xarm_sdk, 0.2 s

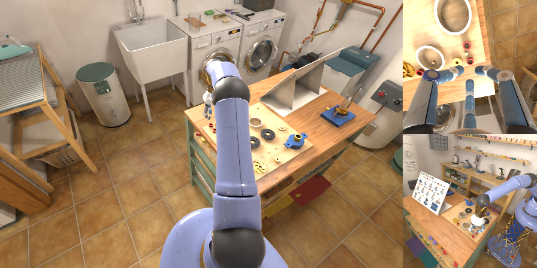R 608 -272 90, 0 1 -100, 68 73 1, 25, tips 0 -21 146, 17 10 146, -17 10 146. Base. Head -29 49. Camera 9 113 754, 58 -32 -75, -48 -88 0
arm.set_servo_cartesian([607.9, -271.6, 89.6, 179.6, -0.4, 137.2])
arm.set_gripper_position(148)
arm.move_thumb(0.0, -21.4, 145.8)
arm.move_index(17.0, 9.8, 145.7)
arm.move_middle(-17.5, 10.1, 145.7)
base.move(0.0, 0.0, 0.0)
head.move(-28.6, 48.6)

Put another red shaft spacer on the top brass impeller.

arm.set_servo_cartesian([608.9, -272.2, 56.3, 179.5, 0.0, 137.5])
arm.set_gripper_position(166)
arm.move_thumb(0.0, -22.4, 146.8)
arm.move_index(18.6, 11.1, 146.5)
arm.move_middle(-18.5, 11.3, 146.5)
base.move(0.2, 0.2, 0.0)
